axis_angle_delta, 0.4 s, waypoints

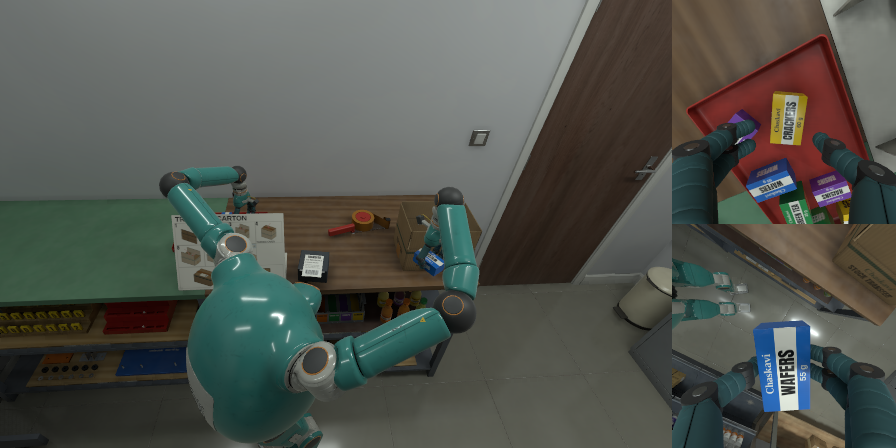R 496 -149 351, -1 1 -100, 100 0 -1, 42, tips 0 -30 145, 12 29 146, -12 30 146. L 242 642 101, -1 0 -100, -90 -45 1, 62, tips 0 40 146, 12 -39 146, -12 -39 146. Base. Camera -211 -533 1135, 49 58 -66, 79 -62 4

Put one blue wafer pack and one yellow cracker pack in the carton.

right position: 0.0 0.0 0.0; gripper: 2.7; thumb: 0.0 1.0 -0.2; index: 0.0 -0.9 -0.2; middle: 0.0 -0.8 -0.2
left position: -0.4 -0.7 -6.9; rotation: -0.01 0.01 -1.00 2.2; gripper: 6.2; thumb: 0.0 0.0 0.0; index: 0.0 0.0 0.0; middle: 0.0 0.0 0.0
base: 0.0 0.0 0.0
